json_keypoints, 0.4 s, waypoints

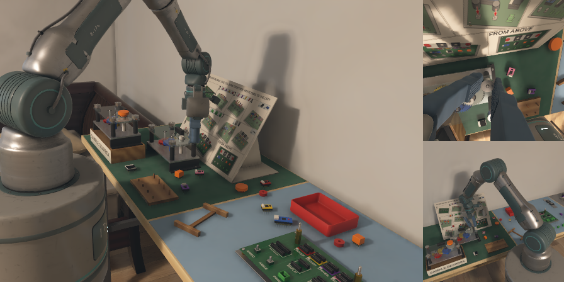R 405 406 902, 0 -15 -99, 1 -99 15, 22. Base. Camera 326 -850 1363, 10 93 -35, 99 -9 5
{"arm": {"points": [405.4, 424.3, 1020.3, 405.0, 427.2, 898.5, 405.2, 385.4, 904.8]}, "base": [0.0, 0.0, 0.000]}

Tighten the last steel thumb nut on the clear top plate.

{"arm": {"points": [409.2, 422.5, 1020.7, 408.8, 422.5, 899.4, 385.1, 395.4, 904.9]}, "base": [0.0, 0.1, 0.000]}
